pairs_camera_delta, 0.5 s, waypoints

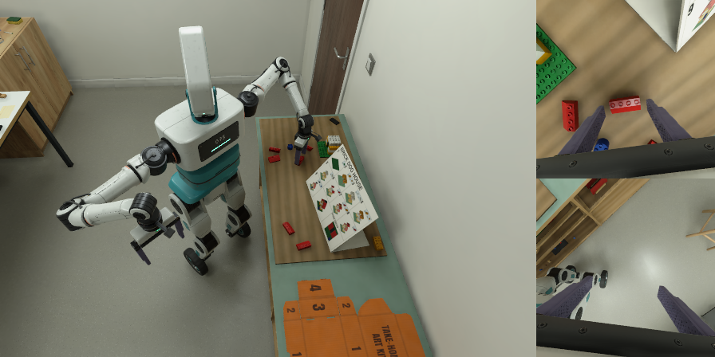R -358 238 1079, -3 62 78, -69 55 -47, 128. L 181 -121 1746, -3 62 78, -47 68 -56, 81. Base. Camera 1336, 3 -62 -78

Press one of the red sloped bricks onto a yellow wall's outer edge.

R: position x=+0 y=+0 z=+0 | L: position x=+0 y=+12 z=+16 grip=-40 | base forward=+0 left=+0 turn_left=+0.1
